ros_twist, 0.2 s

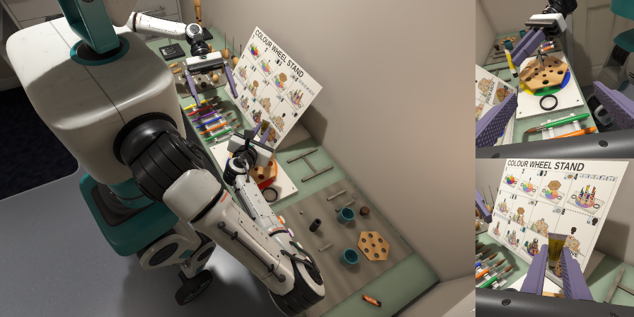R 435 -95 141, 84 45 -31, 43 -89 -13, 22. L 384 97 165, -25 -85 -47, -96 29 0, 128. Base. Camera -13 -482 787, 38 44 -82, 77 -63 2

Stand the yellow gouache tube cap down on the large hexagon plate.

right_twist: {linear: {x: -0.096, y: -0.073, z: -0.110}, angular: {x: -0.53, y: 0.17, z: -0.46}}
right_gripper: {position: 0.012}
left_twist: {linear: {x: 0.000, y: 0.000, z: 0.000}, angular: {x: 0.00, y: 0.00, z: 0.00}}
left_gripper: {position: 0.128}
cmd_vel: {linear: {x: 0.000, y: 0.000}, angular: {z: 0.00}}
